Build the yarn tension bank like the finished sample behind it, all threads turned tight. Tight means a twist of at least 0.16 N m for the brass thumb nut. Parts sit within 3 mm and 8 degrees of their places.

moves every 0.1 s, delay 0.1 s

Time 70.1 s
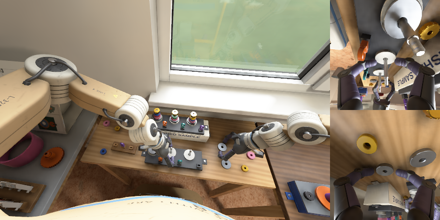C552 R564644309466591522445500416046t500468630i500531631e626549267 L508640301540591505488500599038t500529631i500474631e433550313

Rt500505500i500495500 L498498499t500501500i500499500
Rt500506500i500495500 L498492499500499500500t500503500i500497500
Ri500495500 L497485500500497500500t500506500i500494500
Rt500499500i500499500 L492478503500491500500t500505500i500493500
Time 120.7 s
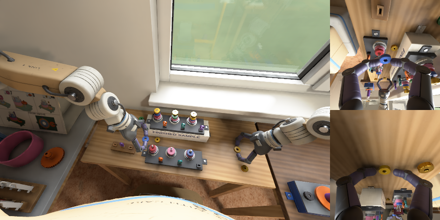C552 R581645306460591509478500403035t500474630i500525631e631546261 L484622307540592501500499600020t500519630i500483630e404537309

L511506490t500489494i500517491
L504503495t500492495i500513493
hold
L499499499
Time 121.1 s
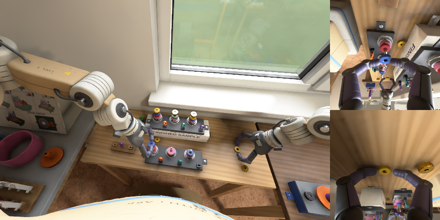C552 R581644305460591509478500403035t500474630i500525631e631546261 L488624303540591500500500600020t500519630i500483630e410538311

hold
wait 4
L498503499
L498507499501501500500
L498510499
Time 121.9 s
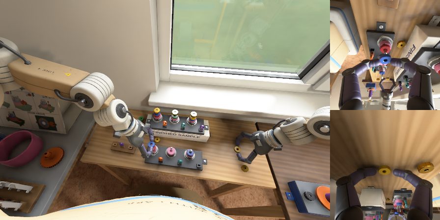C552 R581644305460591509478500403035t500474630i500525631e631546261 L488625303540591500500500600020t500519630i500483630e410538311

L498511499
L498512499t500489494i500516491
L498510500t500488493i500518489
Lt500486492i500521487
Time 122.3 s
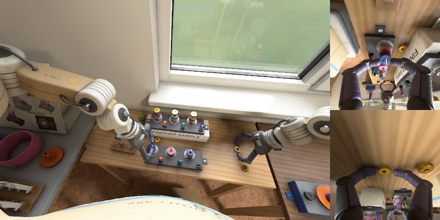C552 R580644305460591509478500403035t500474630i500525631e631546261 L488630303541591500501500600020t500519630i500483630e410542311

L498502499t500484490i500523485
Lt500482489i500526483
Lt500481488i500527481
Lt500486492i500522487
L498499499t500495497i500508496
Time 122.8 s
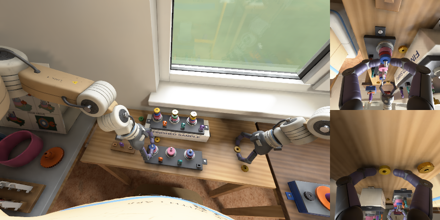C552 R580644306460591509478500403035t500474630i500525631e631546261 L488631303541591500501499600020t500519630i500483630e410543311

L498497499t500501500i500499500
L498492499t500503500i500497500
L494487500500501499500t500506500i500494500
L478487502500504499500t500504500
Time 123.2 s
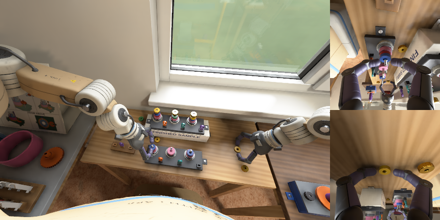C552 R580644305460591509478500403035t500474630i500525631e631546261 L488629303540591500501499600022t500521630i500482630e410542311

L461490504500506499500
L451497505500507499500
L448503505499508499500e458494476
L454504504499508500500e467496478
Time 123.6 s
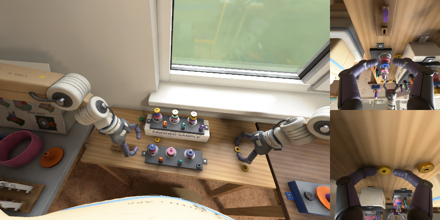C552 R581644306460591509478500403035t500474630i500525631e631546261 L471626305542591496510499599030t500524630i500477630e395539305

L463504504500506500500e473499480
L474503502500504500500e484500487
L484501502500503500500
L493500501
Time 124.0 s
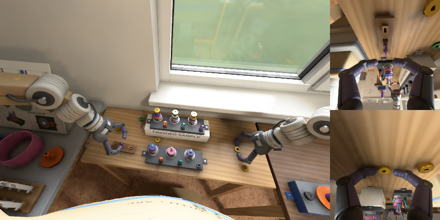C552 R581644306460591509478500403035t500474630i500525631e631546261 L456628307542590492519500598030t500524630i500477630e382538296

hold
hold
hold
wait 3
L499503499t500496499i500503499
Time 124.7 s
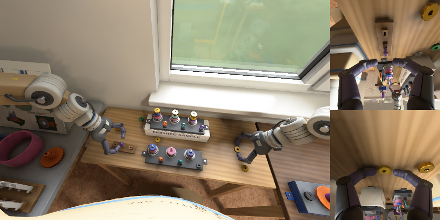C552 R581644306460591509478500403035t500474630i500525631e631546261 L456629307542591492519500598030t500524630i500477630e382538295

L498507499t500490497i500512495
L498511500t500496499i500504499
L499512500t500491496i500513494
L500510499t500501501i500501501
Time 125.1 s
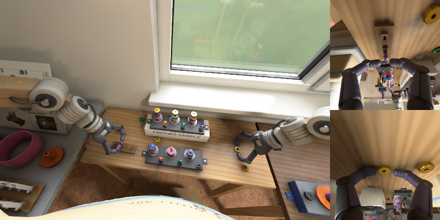C552 R581644306460591509478500403035t500474630i500525631e631546261 L455633308542591492519500598017t500518628i500484628e382540296

L500506499t500495499i500510497
Lt500504504i500493505
hold
hold
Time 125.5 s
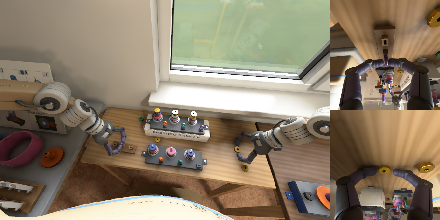C552 R581644306460591509478500403035t500474630i500525631e631546261 L455635307542591492519500598015t500517630i500485629e383542296

Lt500502500i500496501
Lt500493500i500505500
L500500500i500505500
Lt500494500i500505500
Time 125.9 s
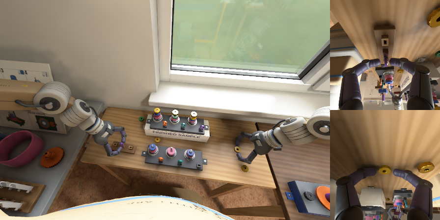C552 R581644306460591509478500403035t500474630i500525631e631546261 L455635307542591492519500598015t500515630i500484631e383542296

Lt500497500i500505500
Lt500497500i500505500
Li500505500
Lt500502500i500502500
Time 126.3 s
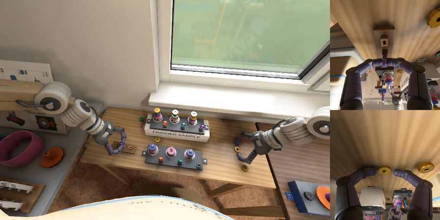C552 R581644306460591509478500403035t500474630i500525631e631546261 L455636308542591492519500598004t500510631i500489631e383542296

Lt500498498i500505497
Lt500498497
Lt500495497i500505497
Lt500496498
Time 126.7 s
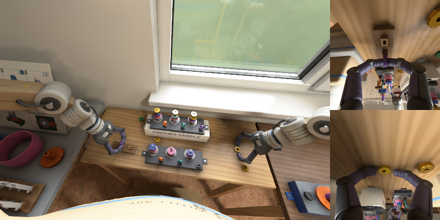C552 R581644306460591509478500403035t500474630i500525631e631546261 L455635308542591492519500598003t500511630i500491630e383542296

Li500506497
L499498499t500495498i500507497
L499491499t500495497i500508496
L502482498t500494497
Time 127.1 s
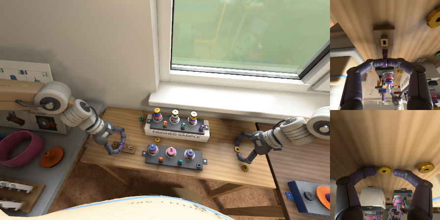C552 R581644306460591509478500403035t500474630i500525631e631546261 L455634308542591492519500598003t500510630i500491631e382541296

L511473493500499500500t500493496i500510494
L523469487
L536476482i500511493e525489520
L546486479500499500500t500492495i500512493e537494527
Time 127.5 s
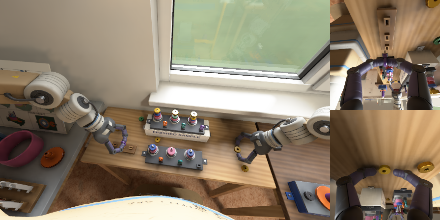C552 R581644306460591509478500403035t500474630i500525631e631546261 L462624304542591493518500598003t500510630i500490631e383538297

L552492479i500513492e546500529
L554494482t500491494i500514491e552501528
L554496485
L554497487500499500500
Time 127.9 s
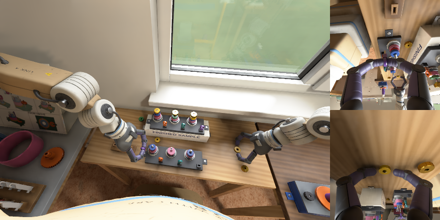C552 R581643305460591509478500403035t500474630i500525630e631545261 L487621296541591493517500598003t500510630i500490631e408536311

L555496488
L554496489500499499500t500490494i500516490
L553496490500499499500t500489493i500517489
L553497489500498499500t500488492i500518488e554501497
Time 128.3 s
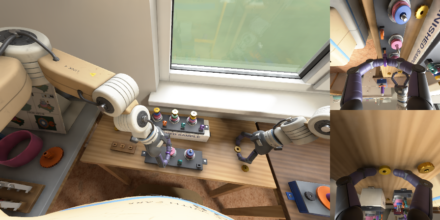C552 R580643305460591509478500403035t500474630i500525631e631545261 L507620292541591493516500599003t500510630i500490631e428536314

L553501489i500519487e555502492
L549507490t500487491i500520486
L539516492
L526522495501499499500t500486490i500521485
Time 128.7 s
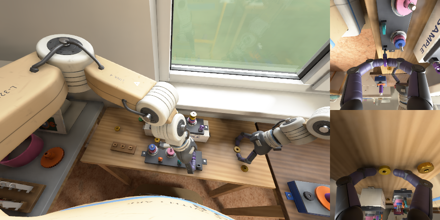C552 R580644306460591509478500403035t500474630i500525631e630546261 L531624287541591493515501599003t500510630i500490631e454541310

L512520498i500522484
L503514499t500485490
L499507500t500485489i500523483
Lt500488492i500519487
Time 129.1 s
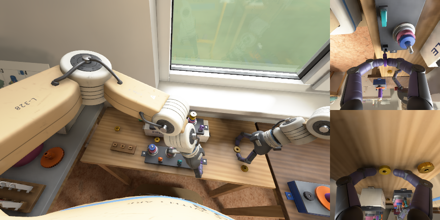C552 R580644306460591509478500403035t500474630i500525631e631546261 L535631287542591494514500599003t500510630i500490631e458546308

Lt500491494i500515490
hold
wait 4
L499500500500500501500
L500501500
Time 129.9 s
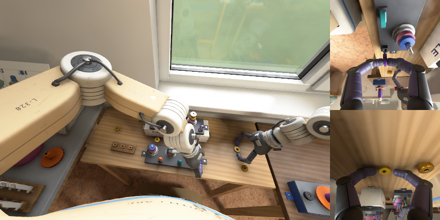C552 R580644306460591509478500403035t500474630i500525631e631546261 L535631287542591494514500599003t500510630i500490631e458546308

L501501500
L501501499
L501501499
L501501499
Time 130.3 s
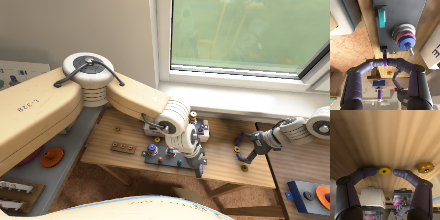C552 R580644306460591509478500403035t500474630i500525631e631546261 L535632287541591494514500599003t500510630i500490631e459546308

L500501499
L499502499
L499503499
L499504499
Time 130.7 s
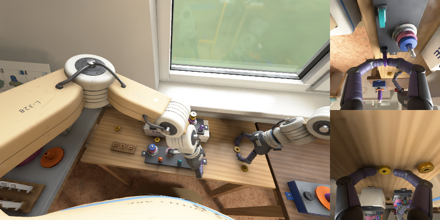C552 R580644306460591509478500403035t500474630i500525631e631546261 L536633287541591494514500599003t500510630i500490631e459547307

L499504500
L499504500
L499502499
Lt500490493i500516489
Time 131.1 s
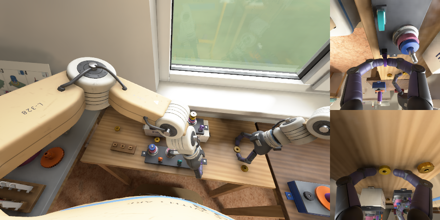C552 R580644306460591509478500403035t500474630i500525631e631546261 L536635287541591494514500599003t500510630i500490631e459549307

Lt500488492i500519487
Lt500486491i500522485
Lt500484488i500525480
Lt500482487i500527478
Lt500481486i500528477
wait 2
Lt500490494i500516490
L499499499t500501500i500501500
Lt500502500i500498500
L499497499t500504500i500495500
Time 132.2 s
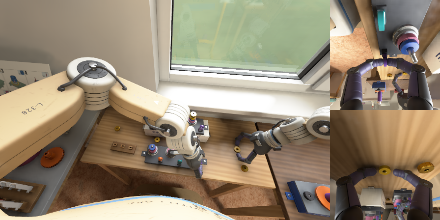C552 R580644306460591509478500403035t500474630i500525631e631546261 L536635287541591494514500599003t500510631i500490631e459549307

L499492499t500511500i500489500
L498486499t500515500i500485500
L492474501500498500500
L484465505500496500500t500506500i500493500
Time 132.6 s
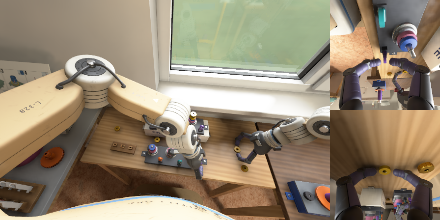C552 R580644306460591509478500403035t500474630i500525631e631546261 L535631287541591495513500599027t500523631i500479631e458545308

L470470510500495500500e472477512
L458481514500495500500e462483512
L451491516500494501500e453490512
L449498517499494501500e450497508
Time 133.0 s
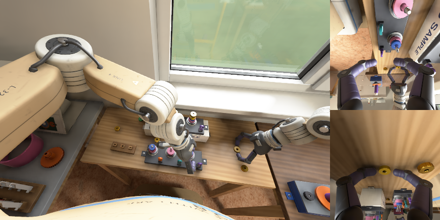C552 R580644306460591509478500403035t500474630i500525631e631546261 L524621291542591498507499600035t500526631i500475631e447538312

L450502517499495501500e450500504
L451503517500495500500e449499500
L451503520500495500500e447499496
L453503523500495501500
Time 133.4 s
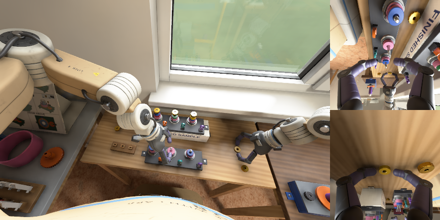C552 R580644305460591509478500403035t500474630i500525631e631546261 L503621299542591501499500600035t500526631i500475631e426537314

L456503527500495501500
L460503532500495501500
L464503538500494500500
L470503541500494500500
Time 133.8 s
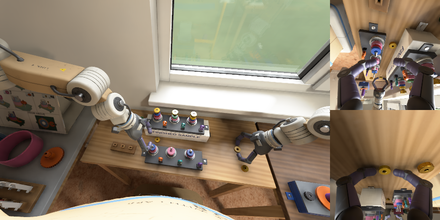C552 R581644306460591509478500403035t500474630i500525631e631546261 L484623312541591504491500600035t500526631i500475631e405537310

L474504545500494501500
L478504545500495501500
L483507542500495500500
L486510539501495500500e507504503
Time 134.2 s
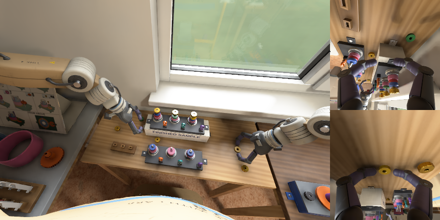C552 R581644305460591509478500403035t500474630i500525631e631546261 L472625333540591507482501598035t500526631i500475631e399538307

L492514530501496500500e513506506
L496517523501496500500
L499517514
L500515507501498501500
